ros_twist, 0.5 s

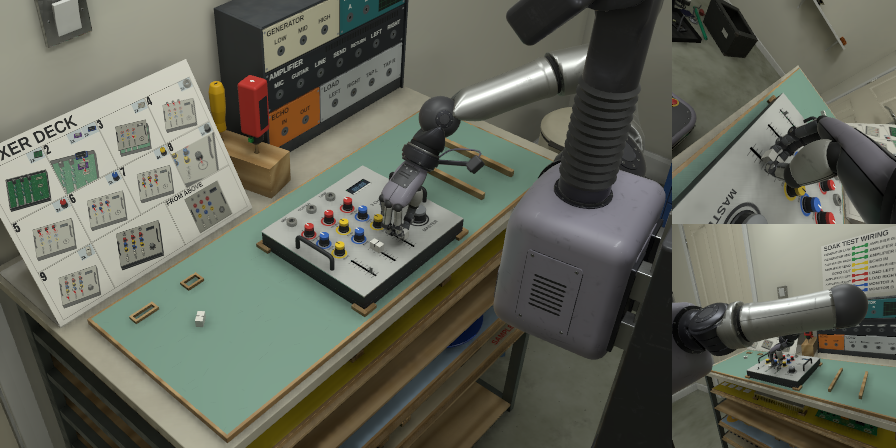R 364 -144 71, 0 1 -100, 20 98 1, 7, tips 13 28 104, 20 48 105, 5 48 105, -8 36 47. Base. Camera -123 820 970, 42 -65 -64, -84 -54 0

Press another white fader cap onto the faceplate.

twist: {linear: {x: -0.001, y: 0.000, z: -0.006}, angular: {x: 0.00, y: 0.00, z: 0.00}}
gripper: {position: 0.000}
thumb: {thumb_x: 0.000, thumb_y: 0.000, thumb_z: 0.000}
index: {index_x: 0.000, index_y: 0.000, index_z: 0.000}
middle: {middle_x: 0.000, middle_y: 0.000, middle_z: 0.000}
ring: {ring_x: 0.000, ring_y: 0.000, ring_z: 0.000}
cmd_vel: {linear: {x: 0.000, y: 0.000}, angular: {z: 0.000}}
